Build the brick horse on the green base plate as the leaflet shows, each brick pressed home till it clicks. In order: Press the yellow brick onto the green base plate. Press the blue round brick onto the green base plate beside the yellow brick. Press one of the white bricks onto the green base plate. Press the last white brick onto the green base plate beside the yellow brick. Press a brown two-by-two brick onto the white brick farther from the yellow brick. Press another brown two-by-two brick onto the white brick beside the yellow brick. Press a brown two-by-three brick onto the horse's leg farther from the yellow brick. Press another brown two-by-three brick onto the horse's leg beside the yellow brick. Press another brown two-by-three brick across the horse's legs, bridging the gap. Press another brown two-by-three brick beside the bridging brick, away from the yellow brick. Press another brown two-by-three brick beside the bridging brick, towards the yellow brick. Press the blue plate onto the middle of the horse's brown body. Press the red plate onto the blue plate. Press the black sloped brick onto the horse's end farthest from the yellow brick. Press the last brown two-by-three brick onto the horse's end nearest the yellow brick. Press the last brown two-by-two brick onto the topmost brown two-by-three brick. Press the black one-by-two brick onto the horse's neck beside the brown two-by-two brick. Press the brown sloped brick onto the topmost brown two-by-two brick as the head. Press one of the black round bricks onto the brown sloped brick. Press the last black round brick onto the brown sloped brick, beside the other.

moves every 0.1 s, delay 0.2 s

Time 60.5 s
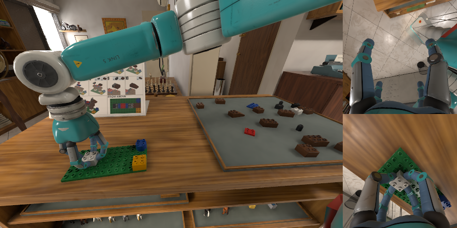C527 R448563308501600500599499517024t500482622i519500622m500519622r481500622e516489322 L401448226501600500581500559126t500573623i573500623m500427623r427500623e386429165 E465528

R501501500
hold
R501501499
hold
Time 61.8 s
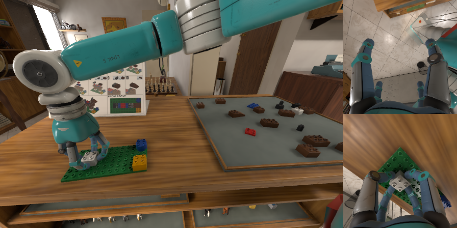C527 R449563307502600500599498517033t500477622i523500622m500523622r477500622e516489322 L401448226501600500581500559126t500573623i573500623m500427623r427500623e386428164 E465528

Rt500496501i507500501m500506501
R500499500t500500501m500506501
R500495501i506500501m500505501
R501489500t500502500i504500501m500501500
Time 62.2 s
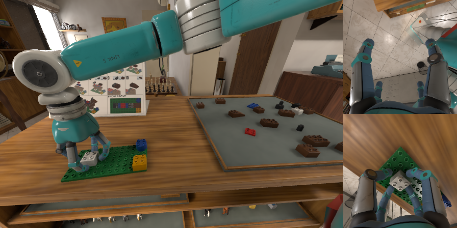C527 R449563307502600500599498517046t500470623i528500622m500529623r472500623e516489322 L401448226501600500581500559126t500573623i573500623m500427623r427500623e386428164 E465528

R501478500i499500501m500498500
R504470501i497500500
R517465505500499500500
R531466510500498500500
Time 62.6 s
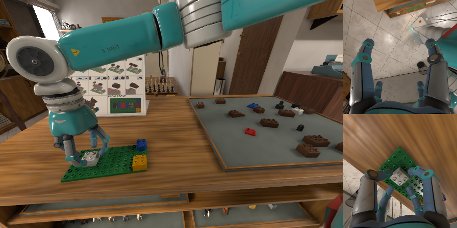C527 R450555307502600500599498517045t500472623i531500624m500530623r472500623e517484324 L401448226501600500581500559126t500573623i573500623m500427623r427500623e386428164 E465528

R542474515m500499500
R549484516500498500500
R552493517500498499500
R552497518500498499500
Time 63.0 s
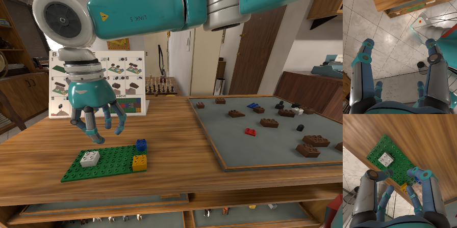C527 R466544313501600500598499519043t500472623i529500623m500528623r472500623e534477334 L401448226501600500581499559126t500573623i573500623m500427623r427500623e386428164 E465528

R553499518500498499500e552490512
R553499518500498500500
R552498517500497500500
R552498517500497499500
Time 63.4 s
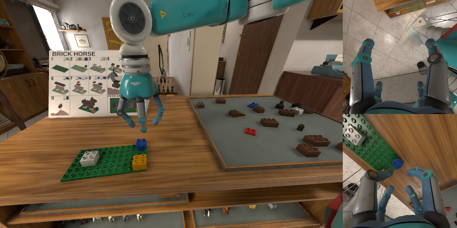C527 R489543321502600500597498522043t500472623i529500623m500528623r472500623e556472339 L401448226501600500581499559126t500573623i573500623m500427623r427500623e386428164 E465528

R552498518500498499500
R552498518500498499500
R552498518500497500500
R552498518500497500500
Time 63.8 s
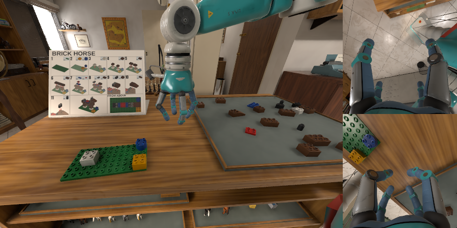C527 R511543329502600500597498526043t500472623i529500623m500528623r472500623e579469338 L401448226501600500581499559126t500573623i573500623m500427623r427500623e386428165 E465528

R552498518500497499500e546484481
R552498518500497499500e543483478
R552498518500497500500e541485475
R552498517500497500500e536485474
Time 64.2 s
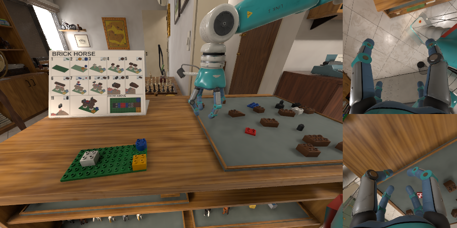C527 R534543337502600500595498530043t500472623i529500623m500528623r472500623e600463329 L401448226501600500581500559126t500573623i573500623m500427623r427500623e386428164 E465528

R553498518500497500500
R552498518500497499500
R552498519500497499500
R552498518500497500500
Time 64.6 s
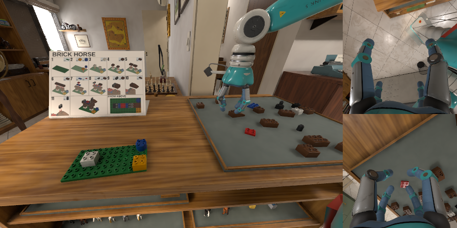C527 R556543345502600500594498534043t500472623i529500623m500528623r472500623e614457318 L401448226501600500581500559126t500573623i573500623m500427623r427500623e386428164 E465528

R552498518500497500500
R552498518500497500500
R552498518501497500500
R552498518501497499500
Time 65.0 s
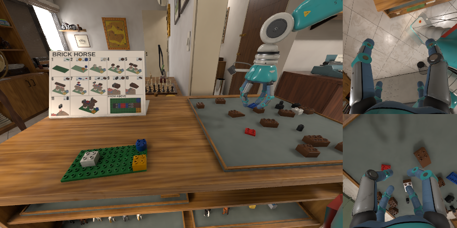C527 R579542353502600500592498538043t500472623i529500623m500528623r472500623e622453309 L401448226501600500581500559126t500573623i573500623m500427623r427500623e386428164 E465528

R553498518500497499500
R552499518500497500500
R552499518
R552498518500498500500
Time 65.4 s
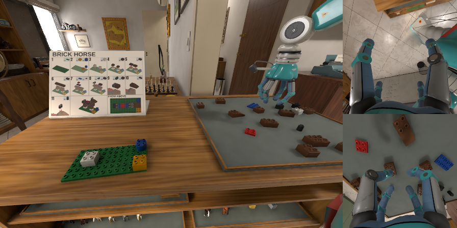C527 R601542362502600500591498542043t500472623i529500623m500528623r472500623e624451304 L401448226501600500581500559126t500573623i573500623m500427623r427500623e386428164 E465528

R552499518500497499500
R552500518500497499500
R552501518
R551504517500498500500
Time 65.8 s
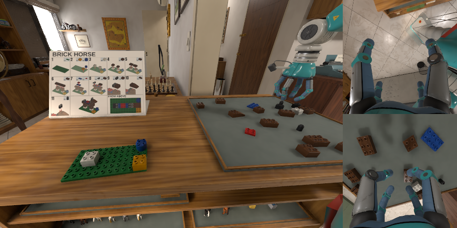C527 R624542370502600500589498545043t500472623i529500623m500528623r472500623e624453306 L401448226501600500581499559126t500573623i573500623m500427623r427500623e386428164 E465528

R545508515
R536512512501498499500
R524514508501499499500
R513514504e492516512
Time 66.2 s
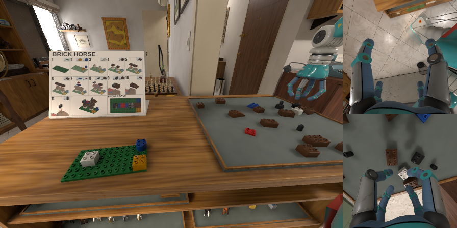C527 R643546376502600500588498547043t500472623i529500623m500528623r472500623e620462313 L401448226501600500581500559126t500573623i573500623m500427623r427500623e386428164 E465528

R505510502
R501505501
hold
hold
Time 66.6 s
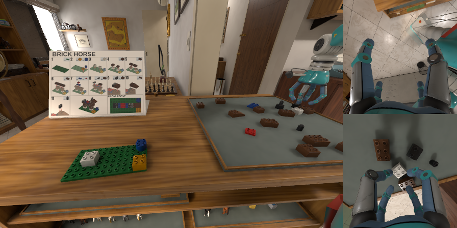C527 R646550377502600500588498547043t500472623i529500623m500528623r472500623e618467317 L401448226501600500581500559126t500573623i573500623m500427623r427500623e386428164 E465528

hold
hold
R499510499500505500500i499500500
R498520498500510500500
R499522498500508500500
